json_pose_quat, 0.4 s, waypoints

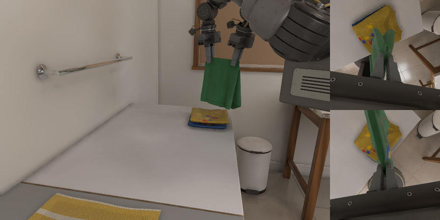R 430 -47 287, 29 -9 -95, 0 -100 10, 7. L 560 -47 288, -6 -11 -99, -1 -99 11, 8. Camera -158 840 384, 73 -62 -29, -65 -76 1
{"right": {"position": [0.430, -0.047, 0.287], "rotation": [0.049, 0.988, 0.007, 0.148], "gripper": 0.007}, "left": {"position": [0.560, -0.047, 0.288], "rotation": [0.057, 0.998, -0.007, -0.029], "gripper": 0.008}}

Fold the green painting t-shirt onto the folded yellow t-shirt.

{"right": {"position": [0.460, -0.080, 0.287], "rotation": [0.070, 0.983, 0.079, 0.152], "gripper": 0.004}, "left": {"position": [0.590, -0.061, 0.288], "rotation": [0.099, 0.993, 0.063, -0.023], "gripper": 0.004}}
